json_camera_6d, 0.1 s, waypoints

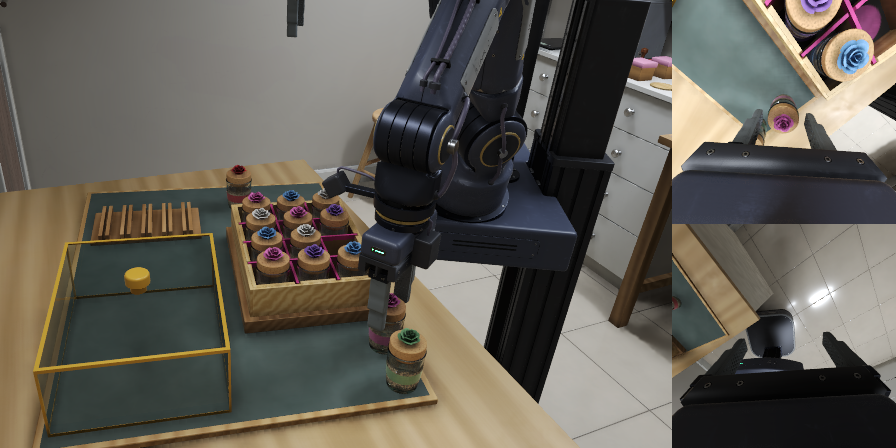R -85 -421 1285, -7 87 48, 6 -48 87, 110. L 67 101 757, -7 87 48, 51 -38 77, 60. Base. Camera 1384, 7 -87 -48
{"right": {"position": [-0.085, -0.421, 1.285], "rotation": [-0.996, -0.089, 0.021, 0.062, -0.481, 0.875], "gripper": 0.110}, "left": {"position": [0.067, 0.101, 0.757], "rotation": [-0.857, -0.301, 0.419, 0.511, -0.383, 0.769], "gripper": 0.060}, "base": [0.000, 0.000, 0.000]}

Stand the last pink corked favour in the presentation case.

{"right": {"position": [-0.085, -0.422, 1.286], "rotation": [-0.996, -0.090, 0.021, 0.062, -0.480, 0.875], "gripper": 0.110}, "left": {"position": [0.067, 0.105, 0.760], "rotation": [-0.860, -0.303, 0.411, 0.505, -0.385, 0.773], "gripper": 0.041}, "base": [0.000, 0.000, 0.000]}
